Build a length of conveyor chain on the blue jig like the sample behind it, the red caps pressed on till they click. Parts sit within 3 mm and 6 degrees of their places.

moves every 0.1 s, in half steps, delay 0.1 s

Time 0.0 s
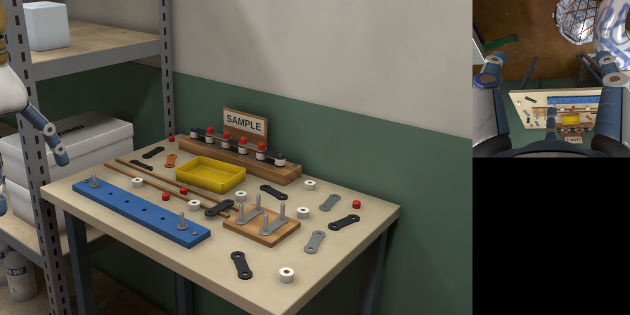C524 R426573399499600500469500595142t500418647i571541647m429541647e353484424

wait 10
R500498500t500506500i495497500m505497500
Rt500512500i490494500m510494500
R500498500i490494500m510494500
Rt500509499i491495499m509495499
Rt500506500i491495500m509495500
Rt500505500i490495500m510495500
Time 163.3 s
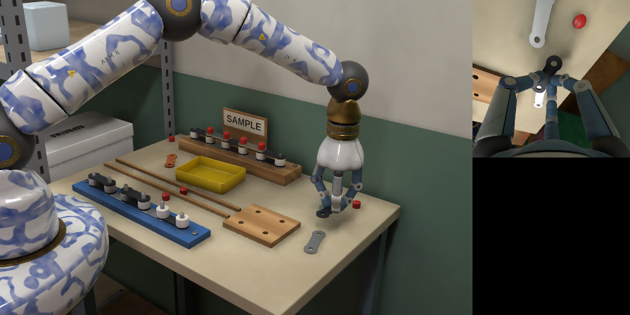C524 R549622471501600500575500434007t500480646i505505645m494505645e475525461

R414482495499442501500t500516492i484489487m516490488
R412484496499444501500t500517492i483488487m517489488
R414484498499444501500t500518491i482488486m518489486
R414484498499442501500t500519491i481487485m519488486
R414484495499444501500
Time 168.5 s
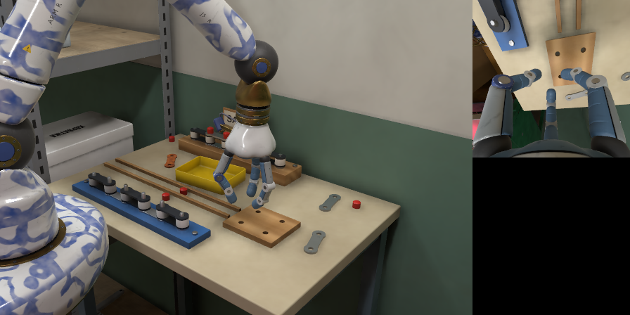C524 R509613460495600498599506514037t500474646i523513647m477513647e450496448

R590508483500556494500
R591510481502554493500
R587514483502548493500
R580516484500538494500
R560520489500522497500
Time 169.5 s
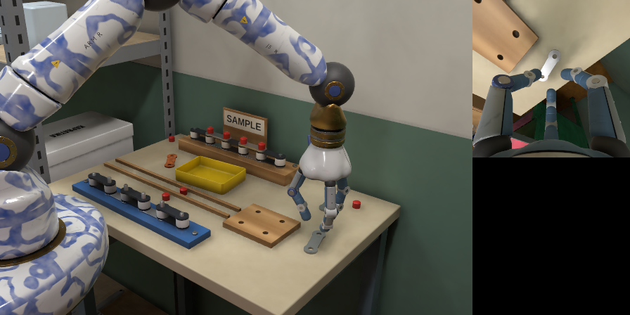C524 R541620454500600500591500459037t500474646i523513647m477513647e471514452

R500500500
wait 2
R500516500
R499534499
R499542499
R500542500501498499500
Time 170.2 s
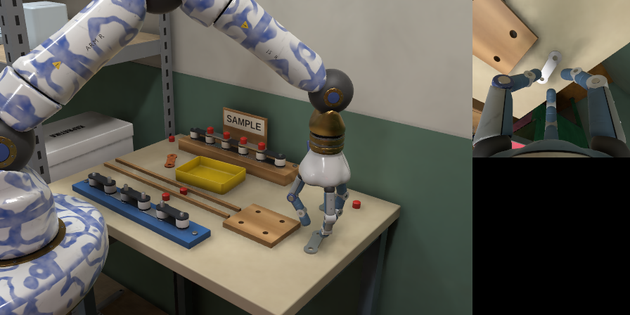C524 R541624453500600499591500459037t500474646i523513647m477513647e472516453

R500532500
R500518500
R499508499
hold
Rt500502500i498499500m502499500
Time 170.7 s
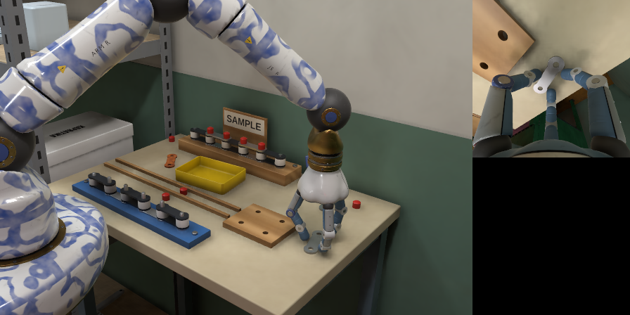C524 R541630453500600500592500460036t500474646i523513647m478513646e475519453

Rt500504500i496497500m503498500
hold
Rt500504500i496497500m503498500
Rt500504500i496498500m503498500
R500502500t500504500i496498500
Rt500499500i496498500m503498500
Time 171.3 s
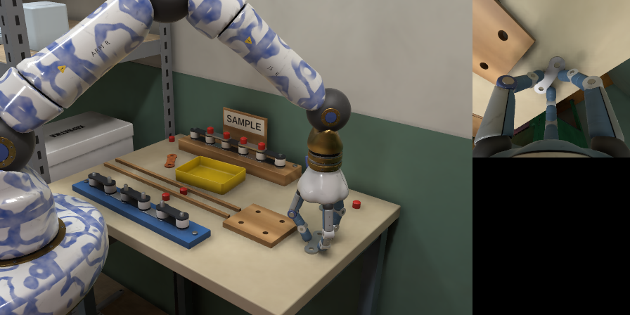C524 R541630453500600500592500460026t500479646i518510647m482511646e475519453

Ri496497500m503498501
Ri496497500m503498501
Ri495497500m504498500
Ri495497500m504498500
Ri495497500m505497500
Ri495497500
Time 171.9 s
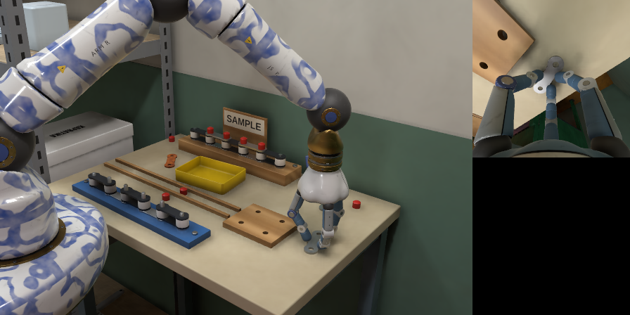C524 R541630453501600500592499460020t500477646i512508647m486508647e475519453

Ri495496499m504497500
Ri495496499m505497500
Ri495496499m505497500
Rm505497500
Ri498498499m502499499
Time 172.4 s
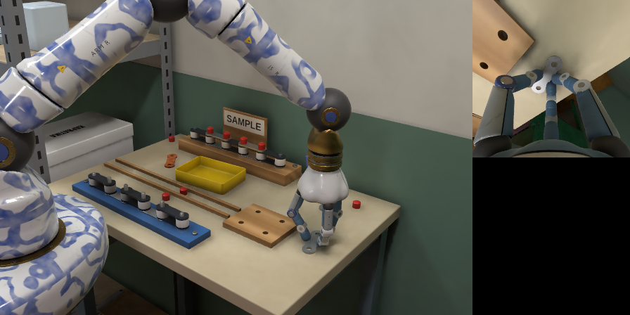C524 R541630453501600500592500460012t500476647i507505647m492505647e475519453

Rt500509497i490493493m510494493
Rt500516494i481489487m518490487
Rt500520491i477486482m522487483
hold
Rt500517492
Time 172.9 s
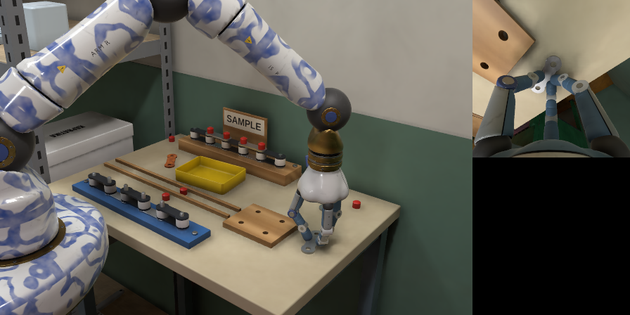C524 R541630453500600500592500460007t500479646i505504646m494504646e475519453

hold
hold
R496486501
R487468504500496500500
R458454511500482500500
R428452519500466500500
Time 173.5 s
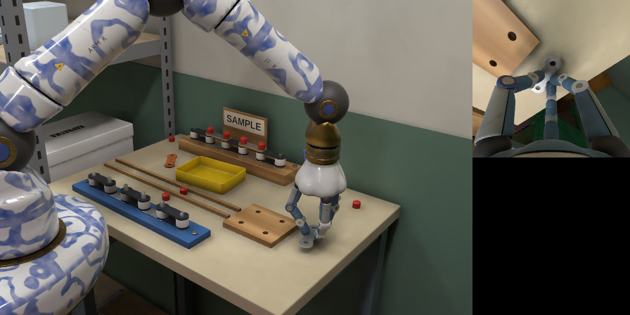C524 R538626454500600500593500463006t500479646i505503646m494503646e473516453

R408460527500456500500
R398472528499448501500
R394478529499444501500
R394480532500444500500
R394480532500444500500
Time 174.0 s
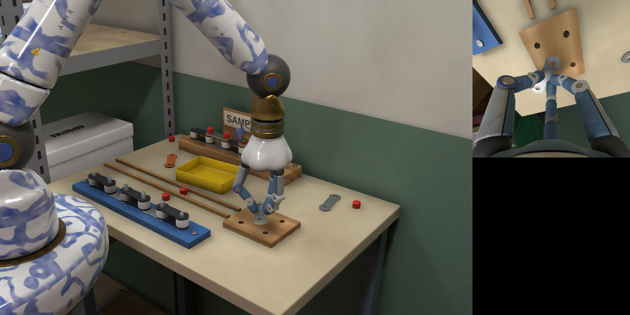C524 R513617462501600501600499507006t500479646i505503646m494503646e455500450

R392480531499444501500
R392480531500444503500
R392480531500444503500
R394480529499444501500
R394482529500446500500
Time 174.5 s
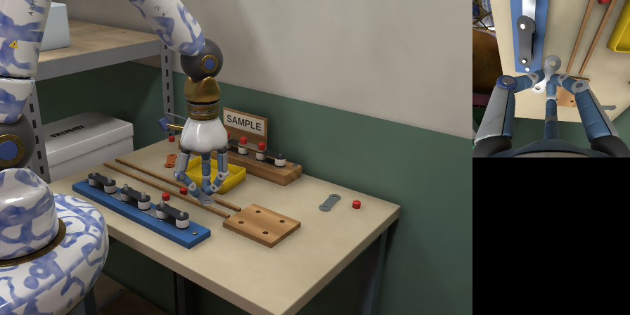C524 R484612470500600501583499556006t500479646i505503646m494503646e437490443

R401488528501456501500
R414498524500468503500
R440512517
R464520511500496503500
R486518505
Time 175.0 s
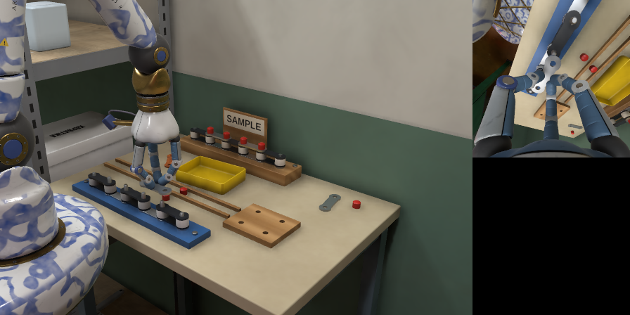C524 R463612477500600501563499578006t500479646i505503646m494503646e425486438

R496512501
hold
hold
hold
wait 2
R501504501
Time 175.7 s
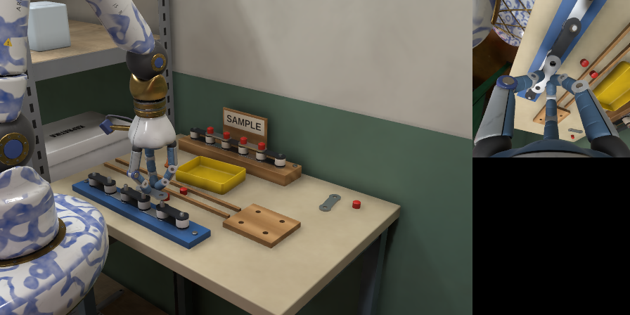C524 R461614477499600501563500578006t500479646i505503646m494503646e427487440

R503508503499502501500
R503510503
R501510501499502501500
R500510500
R500512500
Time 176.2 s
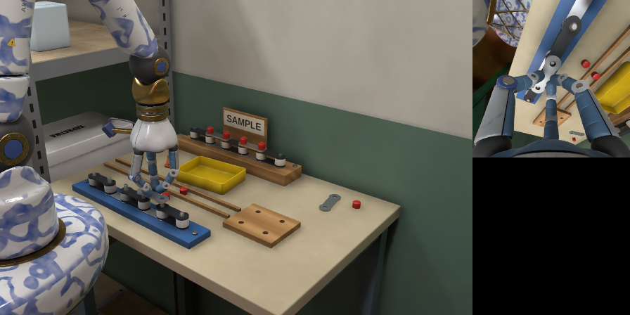C524 R462616477498600500564501577006t500479646i505503646m494503646e428488442

R500514500
R500514500m521488484
R500510500t500513494i487492489m513493490
Rt500504498i503502497m497502497
Rt500498500i515508500m486508500
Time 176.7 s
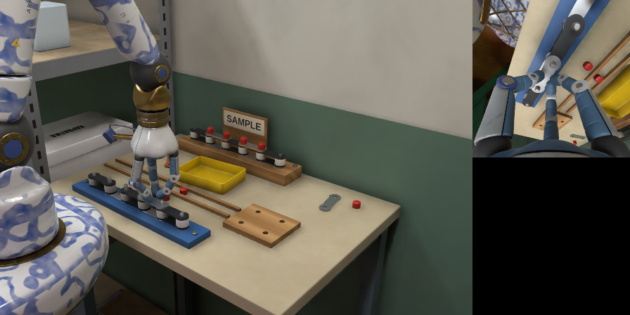C524 R462619477498600500564502577006t500479646i505503646m494503646e431489445

Rt500497501i515508501m485508501
R501502501t500496502m488507503
Rt500496502
Rt500496502
hold
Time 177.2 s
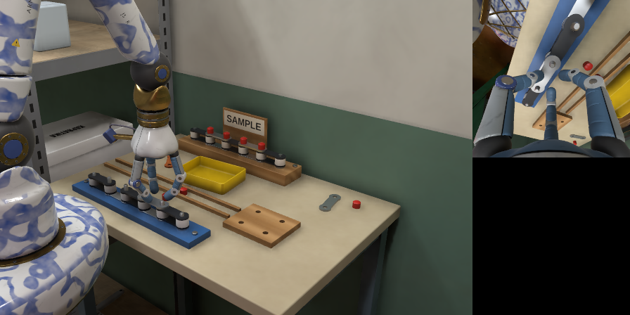C524 R462619478498600500564502577030t500478646i520512646m480512647e431489445

R500500500t500493501i503502500m497501500
R500484500t500492501
R504468499500498500500t500492501m498501500
R527460503500490500500t500499500m499501500
R555462510500478500500t500502500
R577478516500464500500t500504499
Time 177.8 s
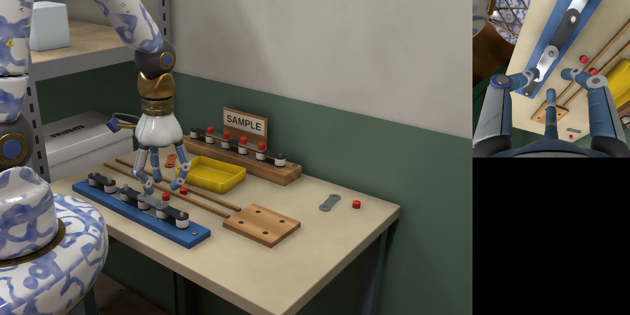C524 R466613478498600500560501580039t500470647i523513646m477513647e428488442

R587492518500450500500
R591500520501444499500t500501500
R593504518501444499500
R591506517501444499500
R591506517501442499500
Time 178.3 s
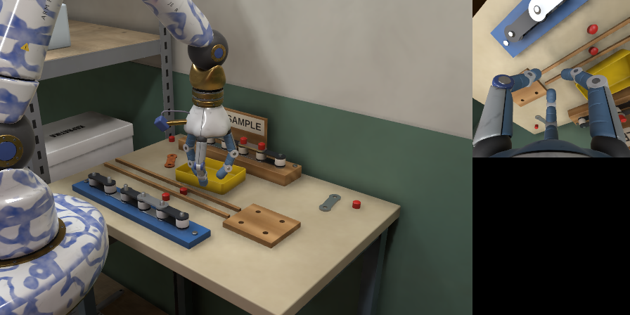C524 R490611483497600499517501599037t500473647i523513646m477513647e441492447

R593504518502442496500
R593504518502444496500
R590506518503444497500
R590506518503444497500
R593504518502444496500
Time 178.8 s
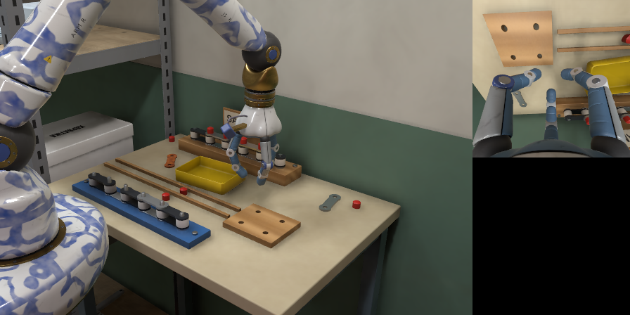C524 R515613487498600500464500593037t500473647i523513646m477513647e458502450

R593504518502444496500
R590506518502444496500
R591506517502446496500
R588510517501454499500
R581514518501464499500
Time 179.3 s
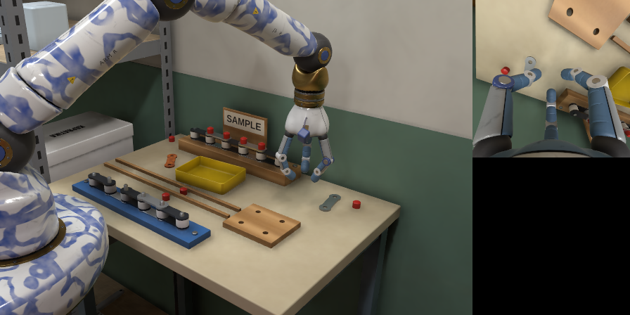C524 R540615492499600500422499563037t500473647i523513646m477513647e475518451

R560520513502480496500
R538522509
R518516505
R507510502
R501502501500500500500
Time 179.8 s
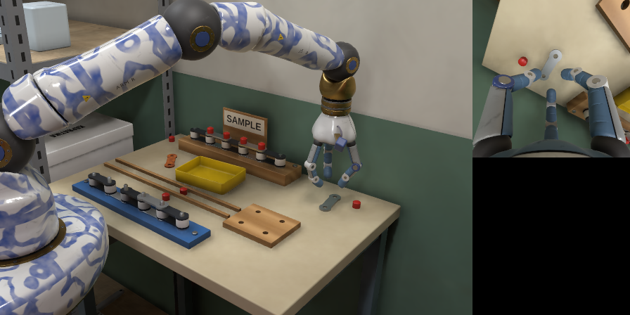C524 R551620494500600500415500553037t500473647i523513646m477513647e484533454

hold
hold
hold
hold
R497518500
R496534501500498500500
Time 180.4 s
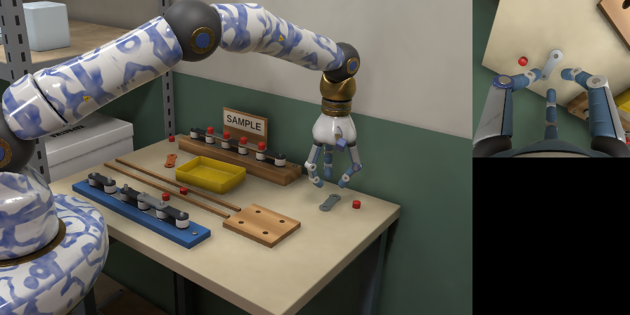C524 R552620494500600500415500553037t500473647i523513646m477513647e484534454

R496544501
R497544500
R500534500
R500520500
hold
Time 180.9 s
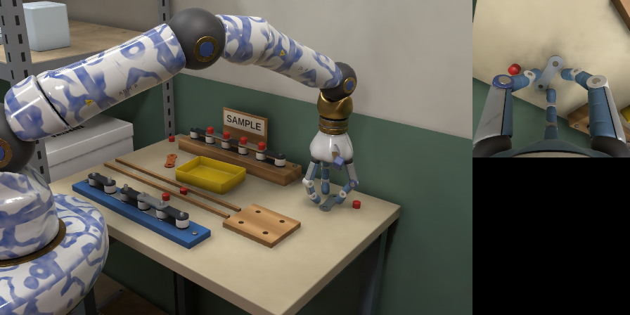C524 R551630494500600500415500552037t500473647i523513646m477513647e485538455

hold
hold
Rt500505500i496498500m505497500
hold
Rt500506500i496498500
Rt500505500i496497500m505497500
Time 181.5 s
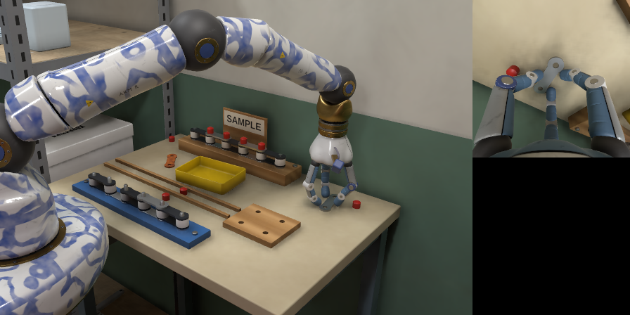C524 R551631494500600500415500552030t500477647i520512646m481511647e485538455

Rt500505500i496497500m505497500
Rt500501500i496497500m505497500
R500502500i496497500m505497499
Ri496497500m506496499
Ri495497499m503497499
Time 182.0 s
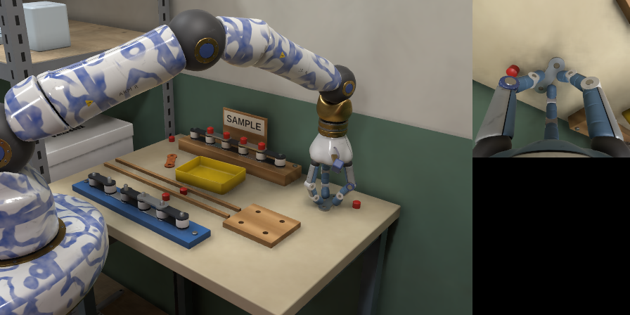C524 R551631494500600500415500552021t500479647i516509647m486509647e485538455

Ri495497500m500499500
Ri495497500
Ri496496500
Ri495496499
Ri495495499
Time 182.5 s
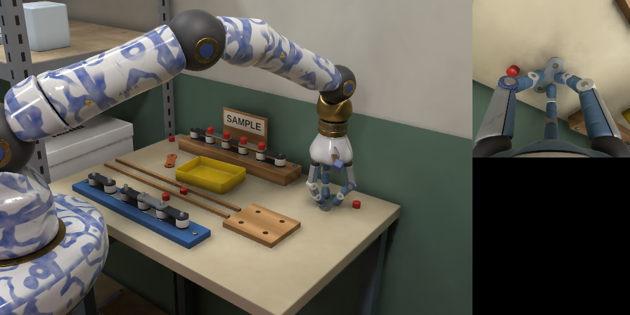C524 R551631494500600500415500552017t500479647i511508648m487508647e485538455

Ri494495499
hold
Rt500506498i494495496m506496497
Rt500513495i487490490m515491492
Rt500519491i480486484m522487486
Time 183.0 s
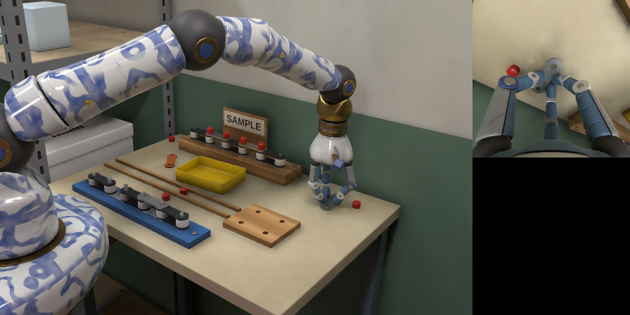C524 R551631494500600500415500552010t500481646i505506647m489506646e485538455

Rt500519491i480485484m520488486
Ri481486484
hold
hold
R497488500
R490470501500502500500
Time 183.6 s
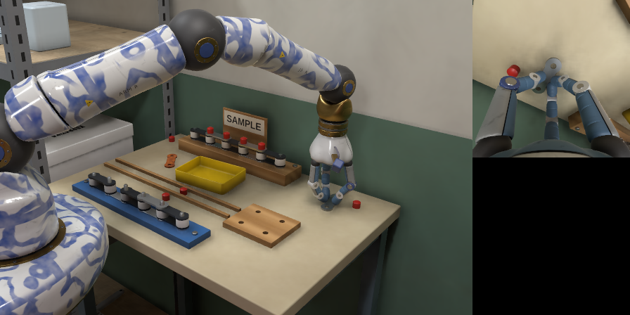C524 R551631494500600500415500552007t500481646i503505646m493506645e485538455

R462458500500512500500
R431456501500522500500
R409464502500534500500
R400476500500546500500
R395484498499552501500
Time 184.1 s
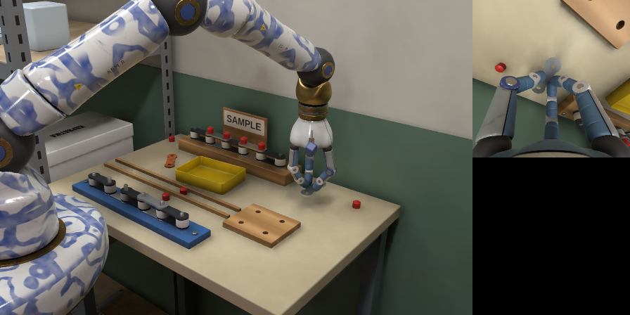C524 R538622494501600500424500565007t500481647i503505646m493505645e477522454

R394484499499552501500
R394486499500552503500
R394486499500552503500
R394486499499552501500
R395486501500550500500
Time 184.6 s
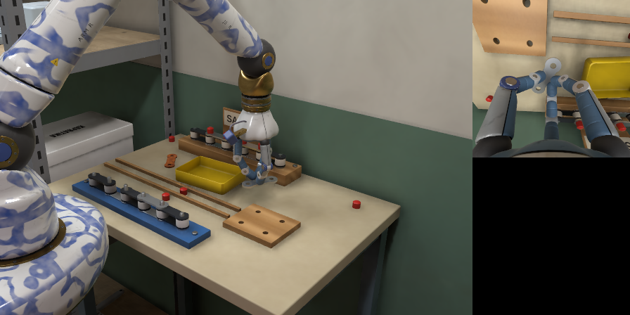C524 R509617494501600500463500593007t500481647i503505646m493505645e458504454

R397486500500550500500
R394486499500552503500
R394486499500552503500
R395486498499552501500t500519490
R394484499499552501500
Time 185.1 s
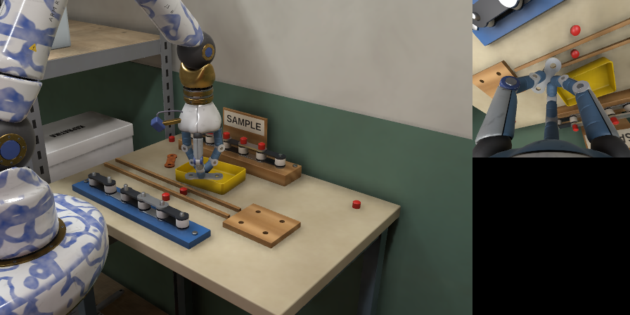C524 R481614495502600500510500599007t500481647i503505646m493505645e439494453

R395486501501550501500
R395486501501550501500
R397488500499548501500
R405494500499534501500
R416504500501520501500
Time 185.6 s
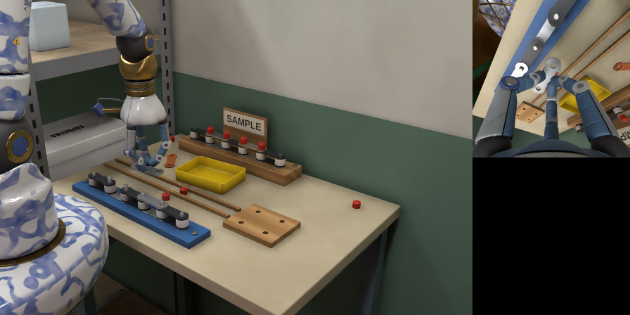C524 R453610495502600499554500584007t500481647i503505646m493505645e424488446

R443514500501510501500
R469522501
R487520501
R496510501
hold
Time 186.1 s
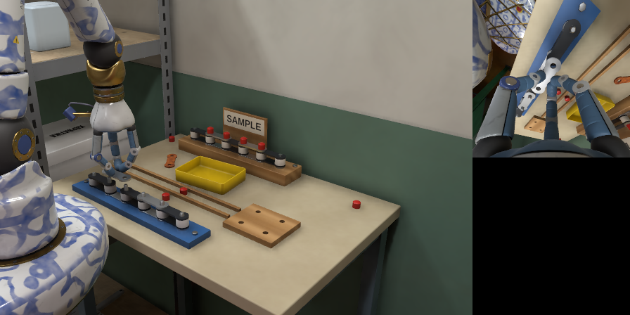C524 R439614495502600499562499578007t500481647i503505646m493505645e420488446

hold
hold
R500500500
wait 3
R503504500498500504500
R504510502497502506500
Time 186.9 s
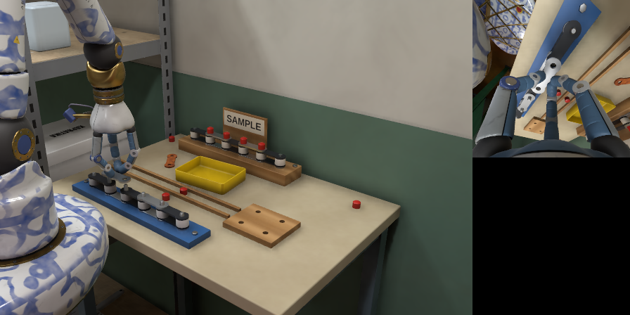C524 R439614495502600499562500578007t500481647i503505646m493505645e420488447

R504514502498502504500
R501514499497502503500
R500516497499500501500
R500518500
R500512500t500513493i489491490m511493492
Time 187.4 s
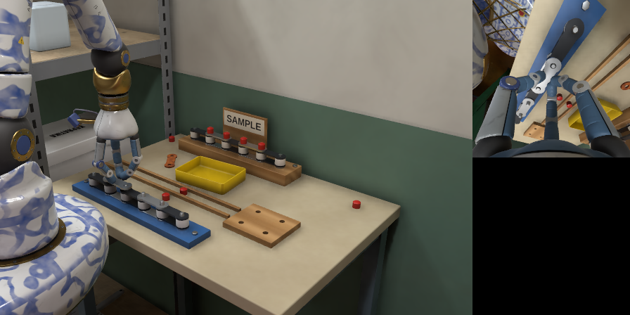C524 R440618495499600497563503578007t500481647i503505646m493505645e423489451

R500504500t500503498i505500498m497500499
Rt500496500i516506501m488506502
R500500500t500495500i516507501m487506502
Rt500493501i515506503m488506503
Ri507503501m494503501
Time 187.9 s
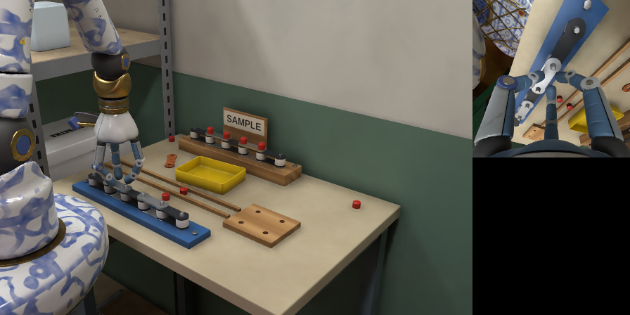C524 R440619495499600497563503578025t500478646i517510646m483510646e423490453

Rt500496501
Rt500500501
R500498500t500501500i499500500m501499500
R500482500t500503499m501500500
R501466504t500502499
R505460526500498500500
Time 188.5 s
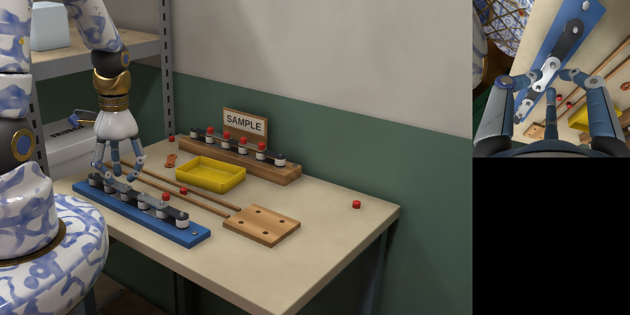C524 R440617495499600497563503578031t500476647i520512647m480512647e423489451

R509464554500494500500
R515478581501488501500e504514540
R517492598503482500500
R518500606504480499500
R519504604506480500500
